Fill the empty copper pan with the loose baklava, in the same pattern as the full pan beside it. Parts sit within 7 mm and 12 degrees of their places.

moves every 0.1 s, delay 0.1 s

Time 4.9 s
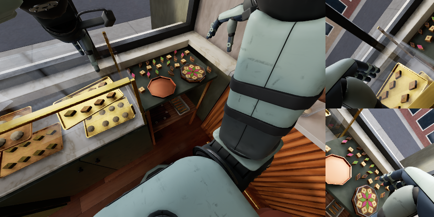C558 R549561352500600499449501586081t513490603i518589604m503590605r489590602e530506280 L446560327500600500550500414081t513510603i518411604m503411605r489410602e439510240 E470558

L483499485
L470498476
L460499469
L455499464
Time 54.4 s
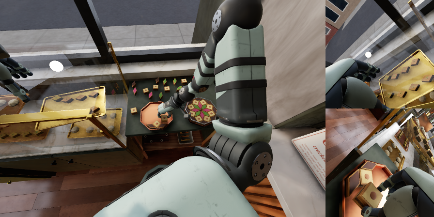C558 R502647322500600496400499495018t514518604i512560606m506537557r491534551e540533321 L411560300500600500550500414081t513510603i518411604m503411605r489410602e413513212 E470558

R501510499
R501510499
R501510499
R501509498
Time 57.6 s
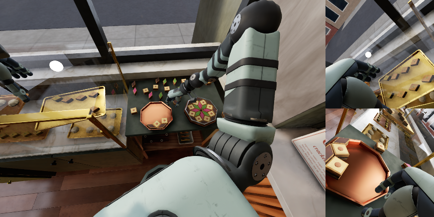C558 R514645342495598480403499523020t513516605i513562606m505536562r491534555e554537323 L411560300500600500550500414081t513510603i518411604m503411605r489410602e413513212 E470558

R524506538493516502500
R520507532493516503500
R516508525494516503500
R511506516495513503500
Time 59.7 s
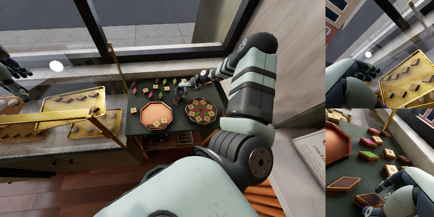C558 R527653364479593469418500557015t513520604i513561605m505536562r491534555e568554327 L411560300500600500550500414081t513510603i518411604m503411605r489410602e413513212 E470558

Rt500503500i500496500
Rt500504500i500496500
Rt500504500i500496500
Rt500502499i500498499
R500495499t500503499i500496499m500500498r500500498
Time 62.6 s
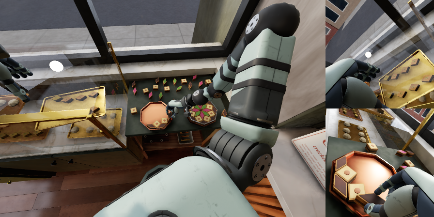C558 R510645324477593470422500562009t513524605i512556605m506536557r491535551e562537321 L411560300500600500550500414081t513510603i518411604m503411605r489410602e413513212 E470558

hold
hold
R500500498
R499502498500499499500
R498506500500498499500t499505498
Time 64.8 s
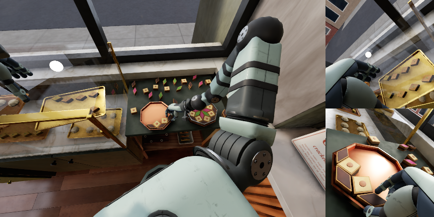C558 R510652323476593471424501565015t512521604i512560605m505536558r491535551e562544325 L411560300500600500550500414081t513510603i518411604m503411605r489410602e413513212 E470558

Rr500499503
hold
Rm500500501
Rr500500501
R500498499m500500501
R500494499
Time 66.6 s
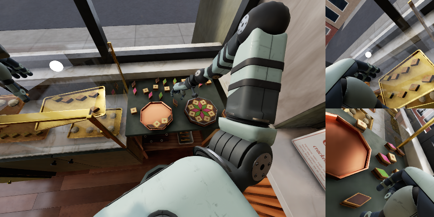C558 R522645357498600493406500535028t512511604i512567605m506536562r491534555e557537322 L411560300500600500550500414081t513510603i518411604m503411605r489410602e413513212 E470558

R517499543512486497500
R517500543512487498500
R517501543512487498500
R517504541512487499500
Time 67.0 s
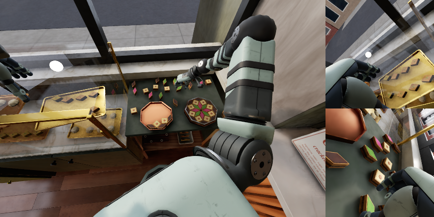C558 R529645376501599510401500515028t512511604i512567605m506536562r491534555e558545326 L411560300500600500550500414081t513510603i518411604m503411605r489410602e413513212 E470558

R516506539512487499500
R514507533513487500500
R511506526513487501500
R508504516510489501500
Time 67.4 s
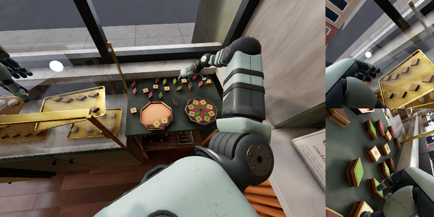C558 R535648393499596527400500496028t512511604i512567605m506536562r491534555e562560330 L411560300500600500550500414081t513510603i518411604m503411605r489410602e413513211 E470558

R505502509507492500500
R502500503504496500500
hold
R499499498
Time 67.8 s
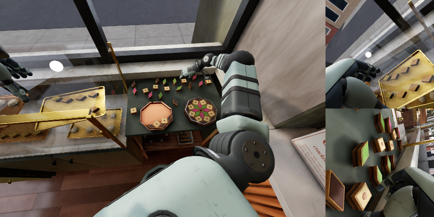C558 R537649399494593536401500483028t512511604i512567605m506536562r491534555e564569331 L411560300500600500550500414081t513510603i518411604m503411605r489410602e413513211 E470558

hold
R499501498
R499509499
R499517499501499500500t500503500i500498500
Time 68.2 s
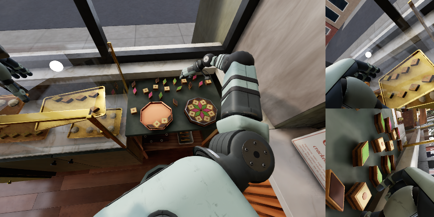C558 R537650399494593537401500483028t512511604i512567605m506536562r491534555e565570331 L411560300500600500550500414081t513510603i518411604m503411605r489410602e413513211 E470558

R499514499t500506500i500495500
R499507499i500495500
Rt500505500i500495500
Rt500504500i500495500
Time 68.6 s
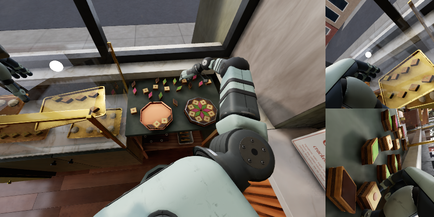C558 R537656399493593537402500482022t513515604i512564605m506536562r491534555e564576331 L411560300500600500550500414081t513510603i518411604m503411605r489410602e413513211 E470558

Ri500495500
Rt500501500i500498500
Rt501503499i501496499m500500498r500500498
hold
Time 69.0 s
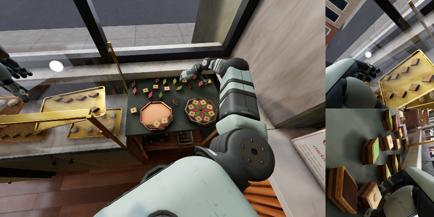C558 R537656399493593537402500482019t513517605i512561606m506536562r491534555e564576331 L411560300500600500550500414081t513510603i518411604m503411605r489410602e413513211 E470558

R499499497t500506499i500495499m500500497r500500497
R499498497
Rm500500498r500500498
Rt500504500m500500498r500501498
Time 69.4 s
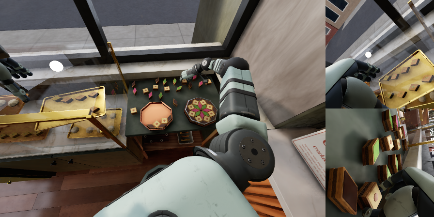C558 R537656399493593537402500482018t513518604i512561605m506536559r491534552e564575331 L411560300500600500550500414081t513510603i518411604m503411605r489410602e413513211 E470558

hold
hold
R499494498
R499489497
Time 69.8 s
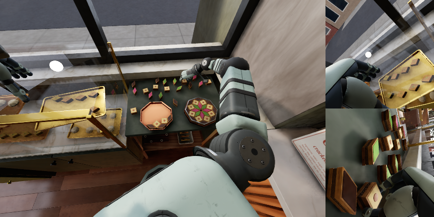C558 R537655399493593537402500482018t513517605i512560605m506536558r491535551e564575331 L411560300500600500550500414081t513510603i518411604m503411605r489410602e413513211 E470558

R498483495500498500500
R496479491500497500500
R492479483500494500500
R487482475500490500500
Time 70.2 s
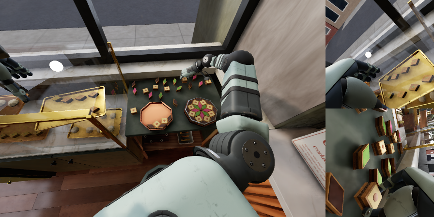C558 R536649397492593537402500479018t513517605i512560605m506536558r491535551e564569331 L411560300500600500550500414081t513510603i518411604m503411605r489410602e413513211 E470558

R482486464500488500500
R479490455500488500500e484464495
R477493450500488499500e480465494
R475496447499488499500
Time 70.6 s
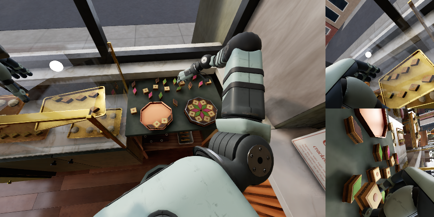C558 R528644382486592536407500464018t513517605i512560605m506536557r491535551e559555329 L411560300500600500550500414081t513510603i518411604m503411605r489410602e413513211 E470558

R475498446499488500500
R475499446499488500500
R475500446500488500500
R475500446500488500500
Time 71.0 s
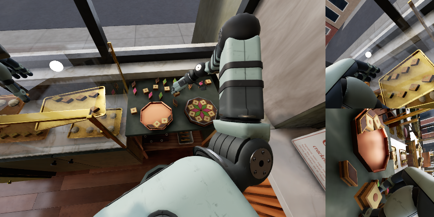C558 R518643360481593532414500449018t513517605i512560605m506536557r491535551e549543327 L411560300500600500550500414081t513510603i518411604m503411605r489410602e413513212 E470558

R475501447499487500500
R477503451499487500500
R481505459500488500500
R486506468500489500500
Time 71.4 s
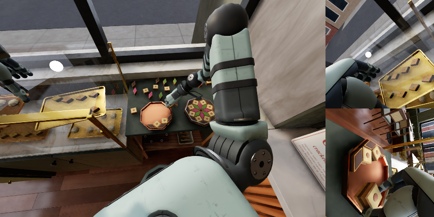C558 R508644339475593529425500434018t513517605i512560605m506536557r491535551e537538324 L411560300500600500550500414081t513510603i518411604m503411605r489410602e413513212 E470558

R490506478499490500500
R494504486499493500500
R498502494500496500500t499505499i501495499
hold
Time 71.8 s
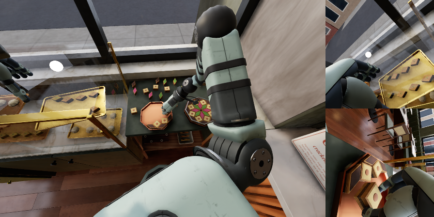C558 R504646331472593525433500426018t513517605i512560605m506536557r491535551e531538323 L411560300500600500550500414081t513510603i518411604m503411605r489410602e413513212 E470558

hold
hold
R500499499
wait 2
R501500500
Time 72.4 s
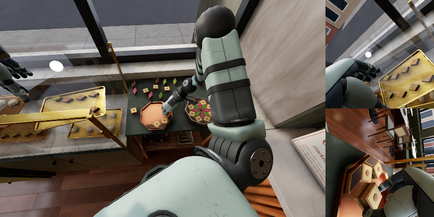C558 R504646331472593525434500425018t511517604i512560605m506536557r491535551e531539323 L411560300500600500550500414081t513510603i518411604m503411605r489410602e413513212 E470558

hold
hold
Rt502505499
hold
R499502500498502498500
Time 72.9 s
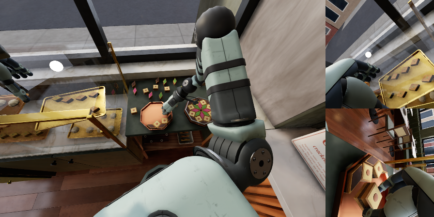C558 R505646331472593525434500425018t512517604i512560605m506536557r491535551e531539323 L411560300500600500550500414081t513510603i518411604m503411605r489410602e413513212 E470558

R498505500496503496500
R499507500
R500509499
R501510499
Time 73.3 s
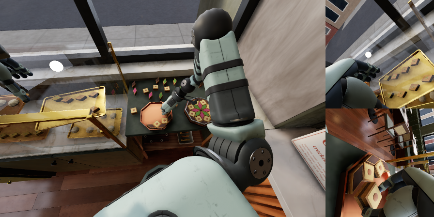C558 R504648331476594522432500427018t513517604i512560605m506536557r491535551e530540324 L411560300500600500550500414081t513510603i518411604m503411605r489410602e413513212 E470558

R501510499
R502509498
R502507498
R502504498
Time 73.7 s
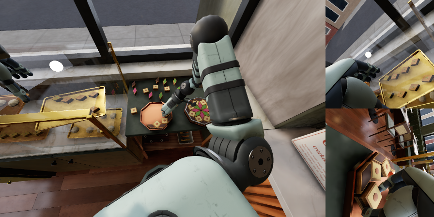C558 R504653331476594522432500427018t513517604i512560605m506536557r491535551e530544326 L411560300500600500550500414081t513510603i518411604m503411605r489410602e413513212 E470558

Rt499504500i500497500
Rt500501500i500499500
Rt500499500i500501500
hold
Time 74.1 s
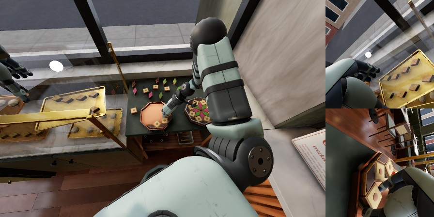C558 R505654331476594522432500427019t513517604i512561605m506536557r491535551e530545326 L411560300500600500550500414081t513510603i518411604m503411605r489410602e413513212 E470558

Rt500499500i500501500
Rt500499500i500501500
Rt500497500i500503500
hold
Rt500498500m500500502r500500502
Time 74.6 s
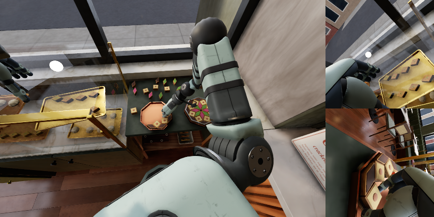C558 R505654331476594522432500427023t513515604i512563605m506536557r491535551e530545326 L411560300500600500550500414081t513510603i518411604m503411605r489410602e413513212 E470558

Ri500501500m500500503r500499503
Rm500500504r500499504
hold
hold
R501491499r500500501
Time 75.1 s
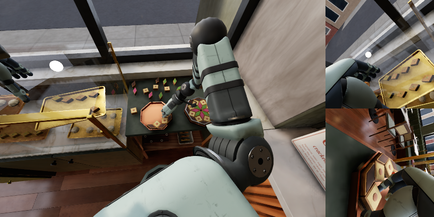C558 R505654331476594522432500427024t513513604i512565605m506536561r491534554e530545326 L411560300500600500550500414081t513510603i518411604m503411605r489410602e413513212 E470558

R502483499t500502500i500498500m500500501
R507480498500503500500t500503500i501497500
R514483497499506500500t500505500i501495500m500500498r500500498
R525487498500511500500t500501500i500499500m499500500r501500500
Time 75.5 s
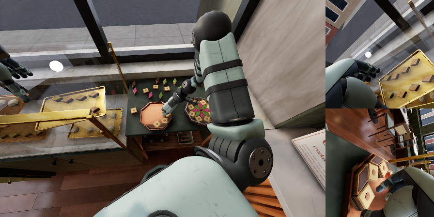C558 R506649331476594523431500428023t513514604i512563605m506536562r491534555e531540324 L411560300500600500550500414081t513510603i518411604m503411605r489410602e413513212 E470558

R534491499500515501500r500500501
R541495499501518501500t500499500m500500501r500500501
R545497499501519500500
R547499498501520500500
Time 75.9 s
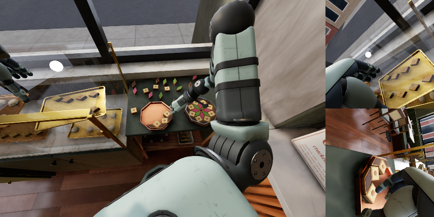C558 R519645331480594527418499443021t513516604i513562605m505536562r492534556e541536323 L411560300500600500550500414081t513510603i518411604m503411605r489410602e413513212 E470558

R546500498500520500500
R546500498500520500500
R545500498501520500500
R545500499501520500500
